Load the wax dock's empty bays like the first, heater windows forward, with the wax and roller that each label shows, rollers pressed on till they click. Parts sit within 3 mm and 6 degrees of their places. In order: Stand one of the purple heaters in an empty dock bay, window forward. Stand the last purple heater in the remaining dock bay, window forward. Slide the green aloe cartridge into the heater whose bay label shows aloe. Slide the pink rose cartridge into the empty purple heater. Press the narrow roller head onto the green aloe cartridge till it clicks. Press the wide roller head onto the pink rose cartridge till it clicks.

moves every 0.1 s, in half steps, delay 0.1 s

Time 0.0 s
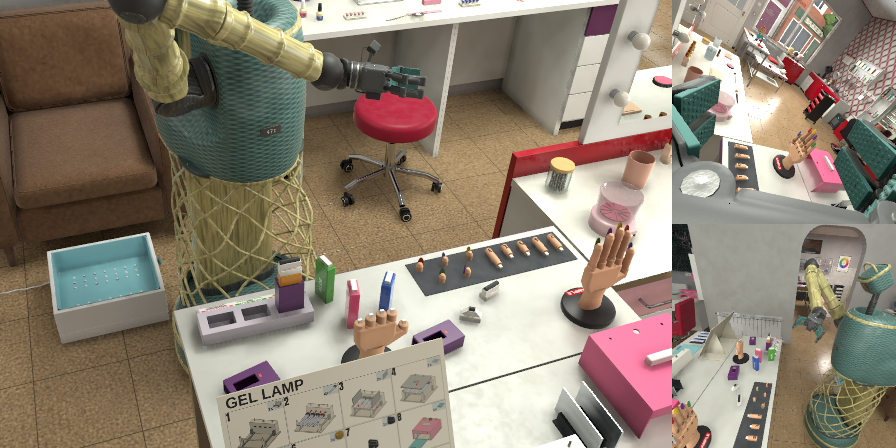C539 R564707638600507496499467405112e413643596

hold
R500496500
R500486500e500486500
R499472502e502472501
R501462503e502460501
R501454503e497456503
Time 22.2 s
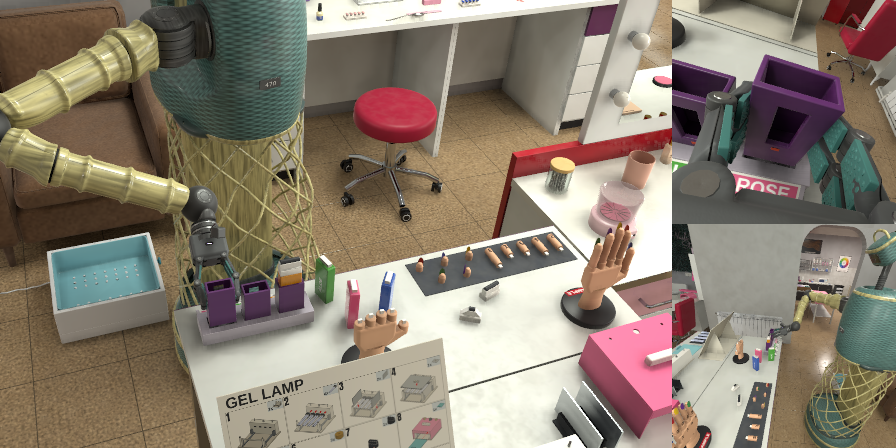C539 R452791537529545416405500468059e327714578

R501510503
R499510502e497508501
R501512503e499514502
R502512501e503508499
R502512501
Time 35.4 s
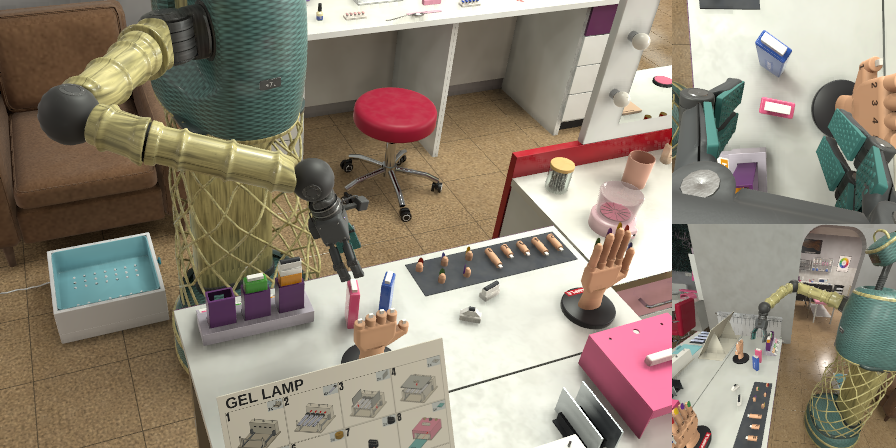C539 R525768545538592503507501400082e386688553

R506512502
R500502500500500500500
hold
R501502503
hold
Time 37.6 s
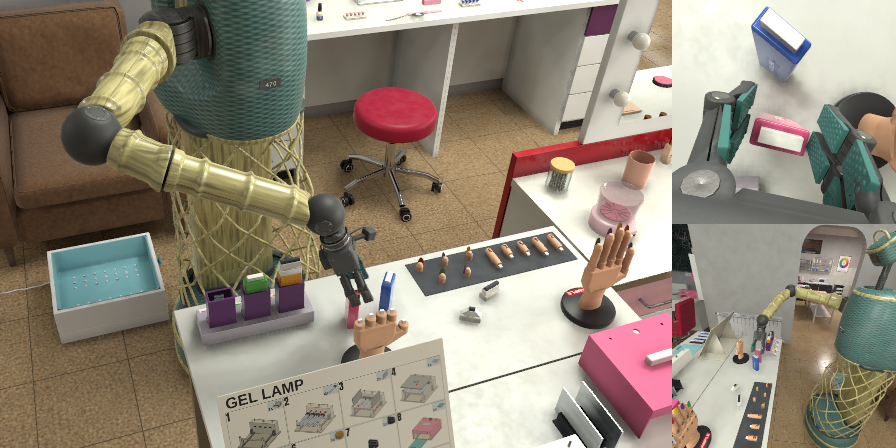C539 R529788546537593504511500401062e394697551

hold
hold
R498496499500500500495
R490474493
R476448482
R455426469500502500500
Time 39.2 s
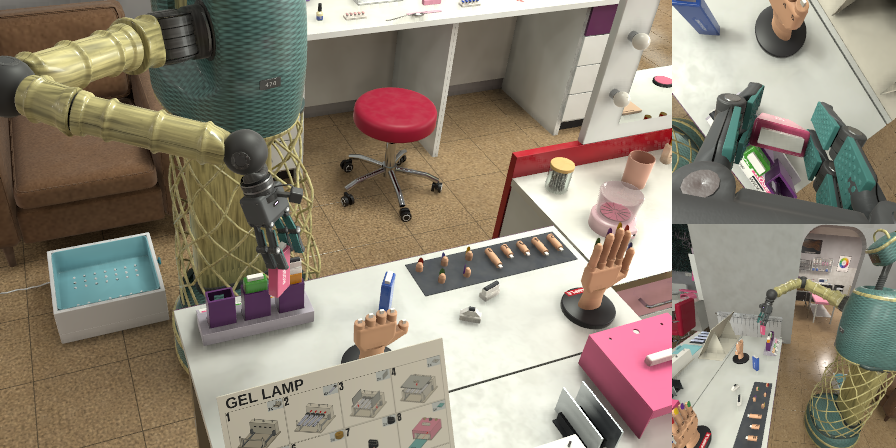C539 R485748529532592479445500416049e350680566

R384482504501562503500
R394516519499558502500
R410546533499550502500e439534534
R446562533499538502500
R480558525501526503500
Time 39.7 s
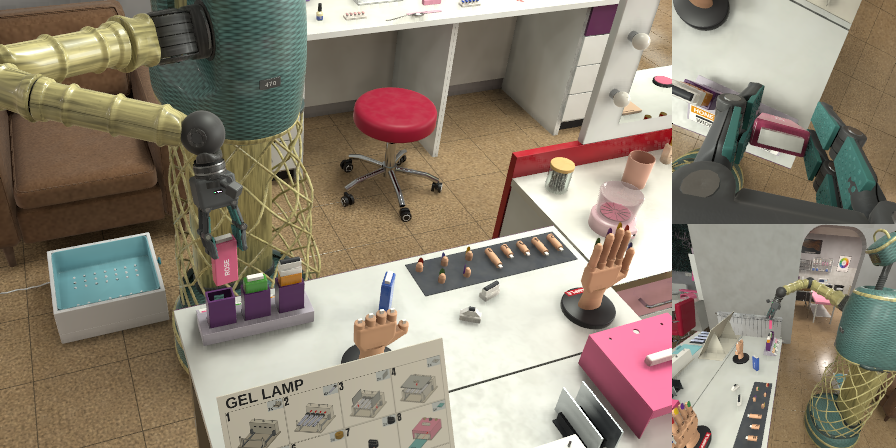C539 R456747532517592465410501457049e330683578

R498536514
R502514507500504500500
R501502504500502500500
hold
hold
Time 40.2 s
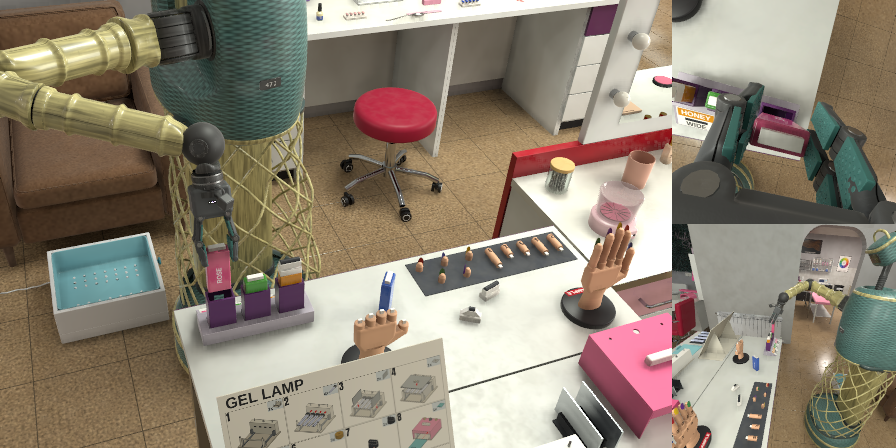C539 R453756535512592464405500468049e329685578

hold
hold
hold
hold
R501498503
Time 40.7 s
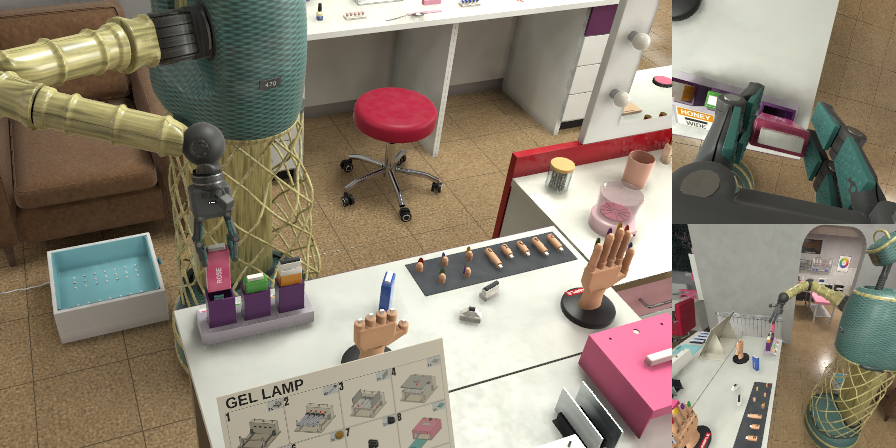C539 R453756535512593464405500468049e330685578

hold
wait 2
R504500495
R504502489
R504502487
R503502490
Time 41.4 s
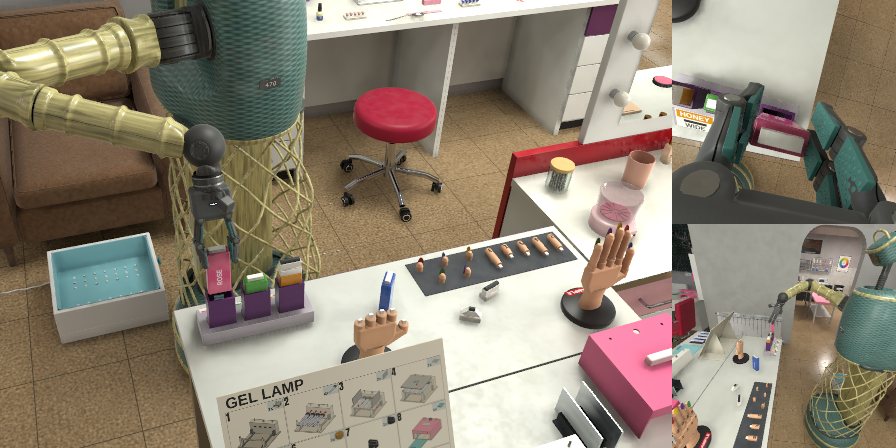C539 R454756533512593464405500468049e330685577

R504504495
R503506499
R500510500
R499514502
R499512502
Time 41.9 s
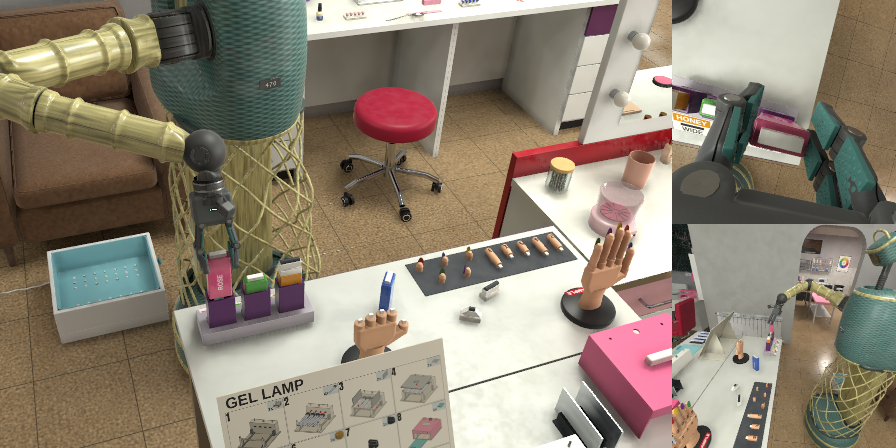C539 R454759532512593464405500468049e331685577

hold
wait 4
R502500501
hold
hold
R500530500
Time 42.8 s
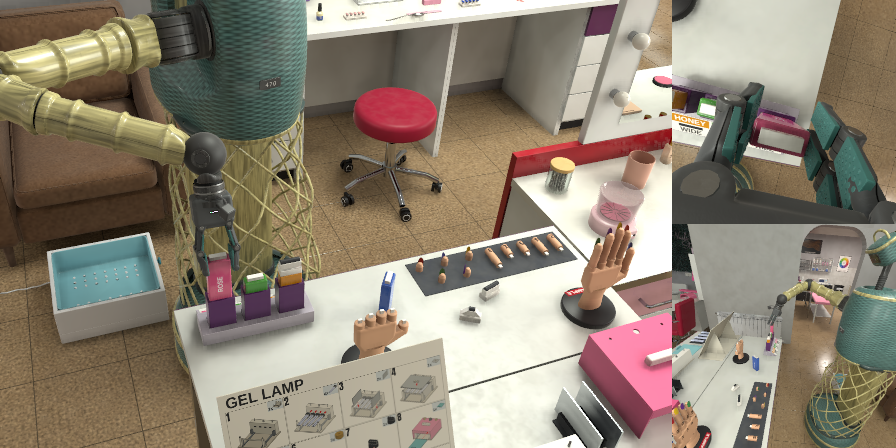C539 R454760532512593464405500468049e331686576

R500560500501500498500
R500580500
R500582500e512528489
R502568501e509524490
R502548501e509518492
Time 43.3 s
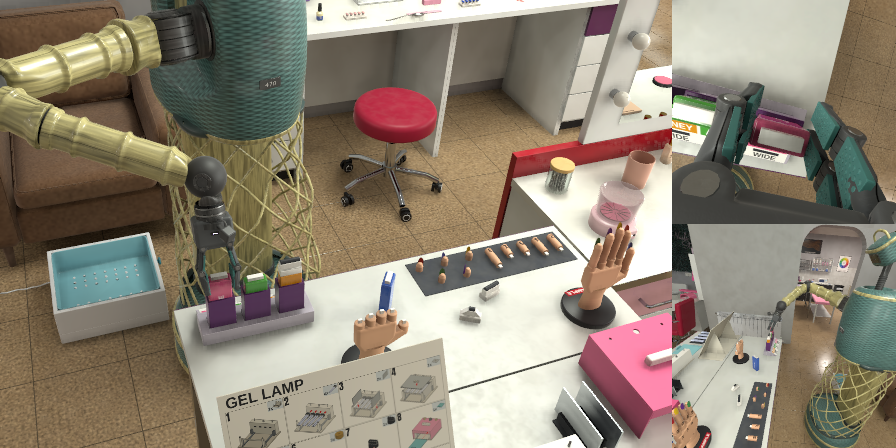C539 R454776532512593465405501468049e333690575

R502524501
hold
hold
hold
R502500501500500500510
R502500501500500500507
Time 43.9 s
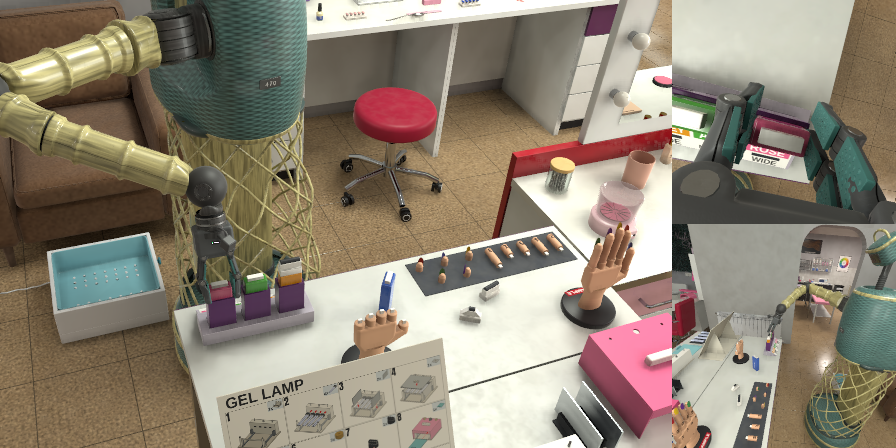C539 R454780532512593465405501468049e334692574

R502498501
R502492501
R502472501
R501450503
R499434502
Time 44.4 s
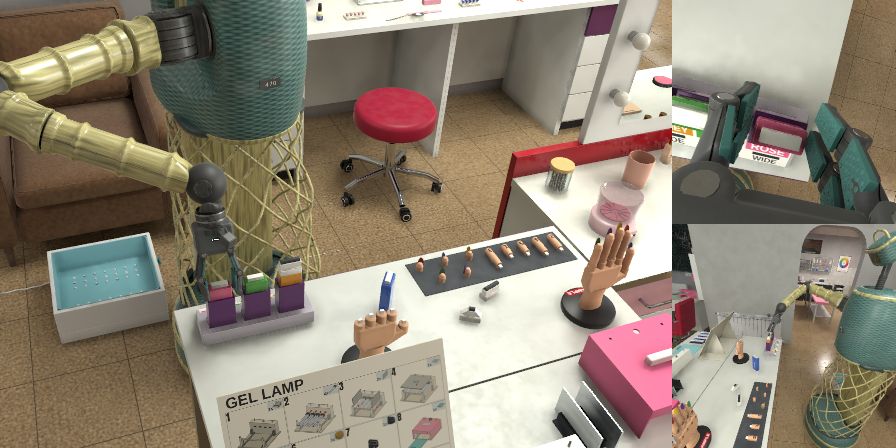C539 R454776532513593464405501468057e333691574

R506430502
R532436504
R563446507
R593464510e583466456
R610476515e606472449
